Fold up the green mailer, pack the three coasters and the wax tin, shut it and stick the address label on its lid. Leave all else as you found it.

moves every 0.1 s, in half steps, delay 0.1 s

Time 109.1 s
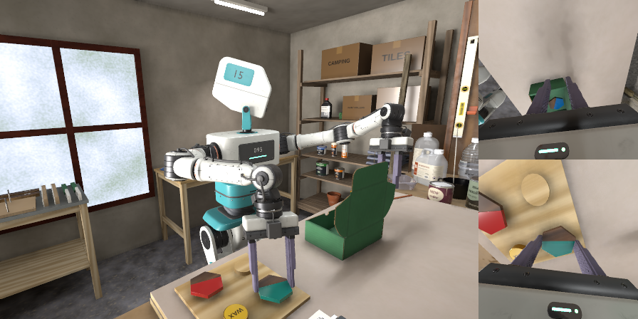C513 R517611384503598480599500515077e452546439 L629578466491597477554486417038e622541550

R513426518e507462505
R533430544500502500500e512462507
R548460566500504500500
R557476575500504500500
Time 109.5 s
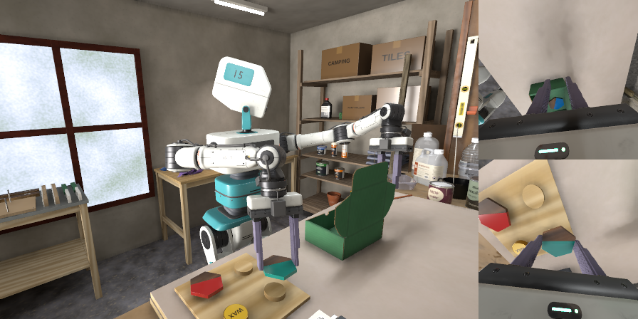C513 R522599391503598479599500514077e453540440 L629578466491597477554486417038e622541550

R558478578500504500500
R559478580502504499500
R558480578
R563484574501502502500e552478510
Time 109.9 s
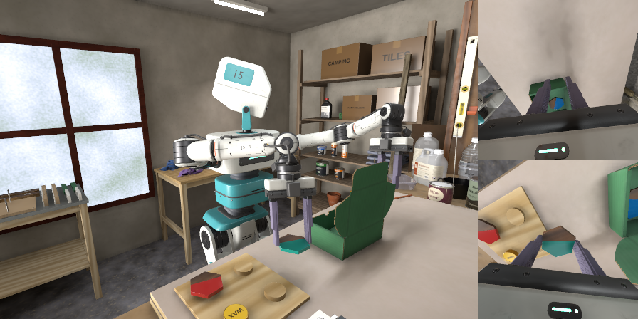C513 R534594408502598479599500511077e459537441 L629578466491597477554486417038e622541549

R569486569500504500500
R578492560
R585496550502502499500
R588500544
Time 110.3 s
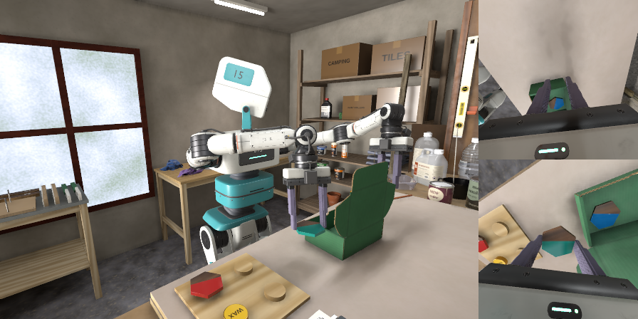C513 R550592423502598479600500509077e472533444 L629578466491597477554486417038e622541550

R591500545500502500500e588496535
R589500545499502498500e589496541
R588502544499502498500e583502546
R577516538499502498500
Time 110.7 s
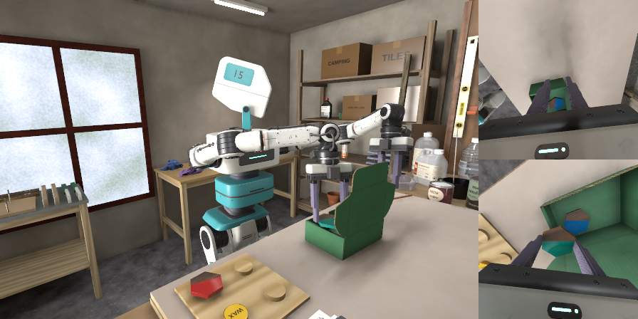C513 R569592433501598480600501507077e492533451 L629578466491597477554486417038e622541550

R561528530
R537520516
hold
R500498500
